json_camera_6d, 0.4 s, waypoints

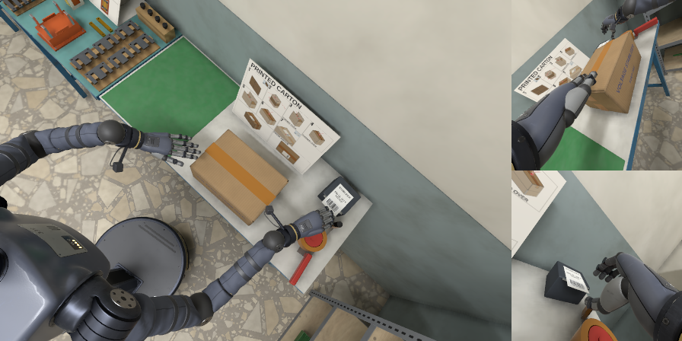R 236 160 1021, 55 -7 83, 73 -46 -51, 45, tips 15 17 125, 21 76 125, 4 77 125, -13 78 121, -27 79 109. L -299 -47 986, 12 27 95, -99 2 12, 28, tips 55 -104 74, 27 -144 97, 4 -150 106, -17 -142 101, -40 -123 85. Base. Camera 1969, 13 -28 -95
{"right": {"position": [0.236, 0.160, 1.021], "rotation": [-0.414, -0.888, 0.200, 0.727, -0.455, -0.514], "gripper": 0.045, "thumb": [0.015, 0.017, 0.125], "index": [0.021, 0.076, 0.125], "middle": [0.004, 0.077, 0.125], "ring": [-0.013, 0.078, 0.121], "little": [-0.027, 0.079, 0.109]}, "left": {"position": [-0.299, -0.047, 0.986], "rotation": [-0.008, 0.961, -0.275, -0.993, 0.025, 0.116], "gripper": 0.028, "thumb": [0.055, -0.104, 0.074], "index": [0.027, -0.144, 0.097], "middle": [0.004, -0.150, 0.106], "ring": [-0.017, -0.142, 0.101], "little": [-0.040, -0.123, 0.085]}, "base": [0.000, 0.000, 0.000]}

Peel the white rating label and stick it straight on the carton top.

{"right": {"position": [0.252, 0.157, 1.050], "rotation": [-0.424, -0.883, 0.199, 0.716, -0.462, -0.523], "gripper": 0.045, "thumb": [0.015, 0.017, 0.125], "index": [0.021, 0.076, 0.125], "middle": [0.004, 0.077, 0.125], "ring": [-0.013, 0.078, 0.121], "little": [-0.027, 0.079, 0.109]}, "left": {"position": [-0.299, -0.048, 0.987], "rotation": [-0.008, 0.961, -0.276, -0.993, 0.025, 0.115], "gripper": 0.028, "thumb": [0.055, -0.104, 0.075], "index": [0.027, -0.143, 0.097], "middle": [0.004, -0.153, 0.102], "ring": [-0.018, -0.145, 0.097], "little": [-0.040, -0.123, 0.085]}, "base": [0.000, 0.000, 0.000]}
